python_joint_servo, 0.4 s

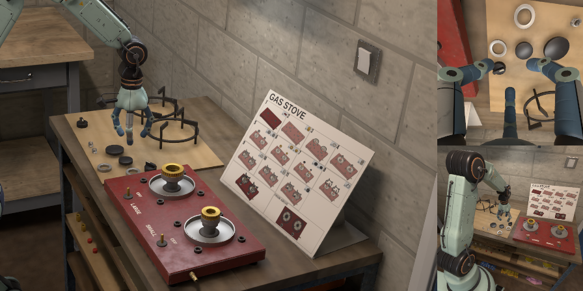R joints 6 17 111 0 44 -70, 431 -45 120, 0 -1 -100, 44 90 -1, 54, tips 0 -35 147, 31 18 147, -30 18 147. Torso joints 273. Base. Camera -149 -1677 988, 42 79 -46, 90 -44 7
arm.servo_j([0.096, 0.293, 1.938, 0.002, 0.771, -1.214])
arm.gripper.move(0.054)
arm.move_thumb(0.000, -0.035, 0.147)
arm.move_index(0.031, 0.018, 0.147)
arm.move_middle(-0.030, 0.018, 0.147)
torso.move(0.273)
base.move(0.000, 0.000, 0.000)

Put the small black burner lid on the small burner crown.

arm.servo_j([0.031, 0.387, 2.004, -0.004, 0.607, -1.303])
arm.move_index(0.030, 0.018, 0.147)
arm.move_middle(-0.030, 0.017, 0.147)
